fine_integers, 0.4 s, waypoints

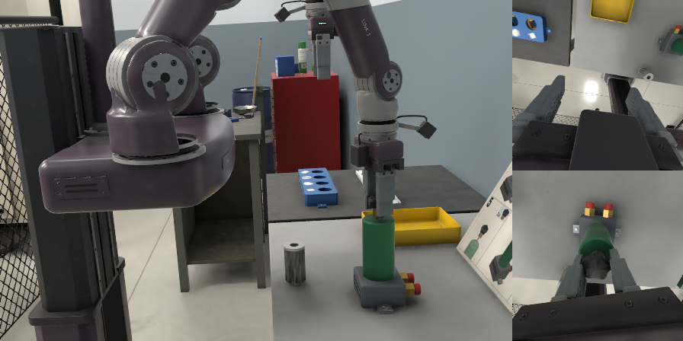R 405 2 181, 0 0 -100, 28 -96 0, 36. L 342 334 395, 0 0 -100, 0 -100 0, 94. Base. Camera 217 -947 496, -3 97 -24, 100 1 -6
40506,204,18059,31076,4451,33,3650,34233,33386,39550,31398,-1,-32,9400,0,0,0

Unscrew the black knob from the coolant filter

40647,189,18070,31157,4494,136,5019,34247,33375,39556,31409,-1,-18,9400,-1,6,1
